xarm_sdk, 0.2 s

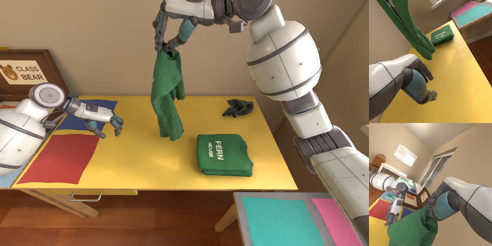R 682 67 1235, 15 56 -82, 21 79 57, 0, tips 20 47 153, 31 64 155, 5 62 154. L 622 330 888, 0 0 -100, -34 94 0, 36, tips 22 -30 153, 30 -86 155, 6 -86 154. Base. Head 0 48. Camera 203 0 1422, 67 0 -74, 0 -100 0
right.set_servo_cartesian([682.2, 67.3, 1235.5, 144.9, -0.1, 164.9])
right.set_gripper_position(0)
right.move_thumb(19.9, 46.7, 153.5)
right.move_index(30.8, 63.5, 155.2)
right.move_middle(5.0, 61.6, 153.6)
left.set_servo_cartesian([622.2, 330.0, 888.0, 180.0, 0.1, -159.9])
left.set_gripper_position(257)
left.move_thumb(21.7, -29.9, 153.2)
left.move_index(29.8, -86.4, 154.8)
left.move_middle(6.0, -86.1, 154.0)
base.move(0.0, 0.0, 0.0)
head.move(0.1, 48.0)

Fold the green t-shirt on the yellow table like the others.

right.set_servo_cartesian([682.1, 67.3, 1235.3, 144.9, -0.1, 164.9])
right.move_thumb(25.8, 82.6, 137.5)
right.move_index(28.2, 38.6, 143.2)
right.move_middle(6.4, 53.0, 148.5)
left.set_servo_cartesian([622.1, 329.9, 888.2, 180.0, 0.1, -159.9])
left.set_gripper_position(252)
left.move_thumb(21.6, -30.1, 153.2)
left.move_index(29.8, -86.3, 154.9)
left.move_middle(6.0, -85.9, 154.0)
head.move(0.2, 48.0)
